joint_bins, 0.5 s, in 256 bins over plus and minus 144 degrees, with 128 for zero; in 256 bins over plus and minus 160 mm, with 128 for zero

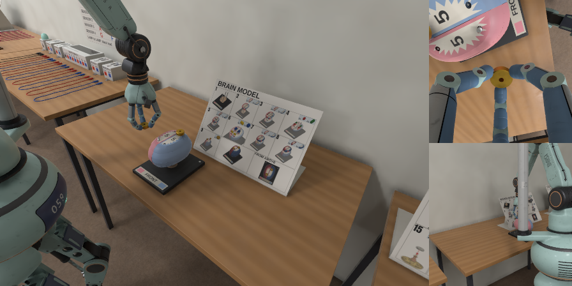R joints -34 20 125 -5 32 -132, 317 224 179, -1 1 -100, -98 17 1, 24, tips 0 -19 147, 18 11 146, -18 10 146. Torso joints 311. Base. Camera 434 -489 598, 14 80 -58, 99 -15 4

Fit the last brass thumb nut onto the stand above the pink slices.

135 129 125 129 129 110 17 128 128 128 128 128 128 128 128 128 128 128 128 128
